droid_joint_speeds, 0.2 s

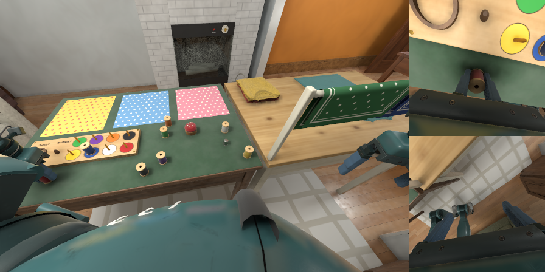R joints -28 119 22 121 109 -70 40, 369 -326 917, 0 0 -100, 0 -100 0, 110. L joints 79 121 -100 112 89 -70 15, 182 568 803, -1 -1 -100, 42 -91 1, 29. Torso joints 314. Base. Head 15 48. Camera 105 20 1240, 65 17 -74, 26 -97 0

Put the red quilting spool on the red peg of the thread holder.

[0.00, 0.00, 0.00, 0.00, 0.00, 0.00, 0.00, 0.00, -0.02, 0.09, 0.33, 0.08, 0.12, -0.29, -0.01, 0.77, 0.000, 0.000, 0.000, 0.00, 0.00, 0.00]
